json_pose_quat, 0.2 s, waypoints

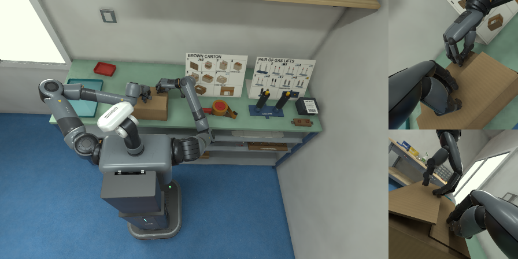R 585 -62 958, 10 50 -86, 14 85 51, 0, tips 15 47 121, 24 53 125, 6 52 126, -13 48 121. L 507 15 981, -2 2 -100, -97 26 2, 21, tips 17 -27 124, 25 -63 124, 6 -66 124, -14 -68 121. Base. Camera -320 -156 2044, 49 -9 -86, -5 -100 8
{"right": {"position": [0.585, -0.062, 0.958], "rotation": [0.031, 0.079, 0.961, 0.263], "gripper": 0.000, "thumb": [0.015, 0.047, 0.121], "index": [0.024, 0.053, 0.125], "middle": [0.006, 0.052, 0.126], "ring": [-0.013, 0.048, 0.121]}, "left": {"position": [0.507, 0.015, 0.981], "rotation": [0.002, 0.609, -0.793, -0.013], "gripper": 0.021, "thumb": [0.017, -0.027, 0.124], "index": [0.025, -0.063, 0.124], "middle": [0.006, -0.066, 0.124], "ring": [-0.014, -0.068, 0.121]}, "base": [0.000, 0.000, 0.000]}

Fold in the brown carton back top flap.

{"right": {"position": [0.587, -0.062, 0.955], "rotation": [0.027, 0.079, 0.962, 0.261], "thumb": [0.017, 0.046, 0.121], "index": [0.023, 0.046, 0.123], "middle": [0.006, 0.048, 0.124], "ring": [-0.013, 0.047, 0.121]}, "left": {"position": [0.542, 0.016, 0.965], "rotation": [-0.001, 0.616, -0.788, -0.007], "gripper": 0.025, "index": [0.025, -0.067, 0.125], "middle": [0.006, -0.070, 0.125], "ring": [-0.014, -0.066, 0.121]}}
